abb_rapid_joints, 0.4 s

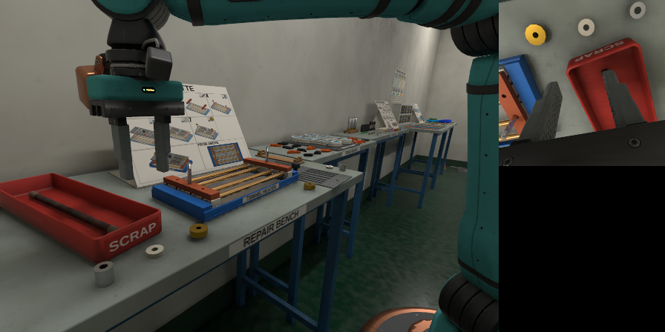R joints -75 9 88 0 83 47, 243 670 120, 0 -1 -100, -46 89 -1, 44. Camera -136 672 217, 89 -39 -25, -40 -92 3
MoveAbsJ [-74.9,9.4,87.6,-0.2,83.1,47.4], vmax, fine, tool0;
g_MoveTo 44.0;

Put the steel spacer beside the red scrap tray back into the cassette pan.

MoveAbsJ [-81.7,13.3,87.1,0.2,79.6,54.1], vmax, fine, tool0;
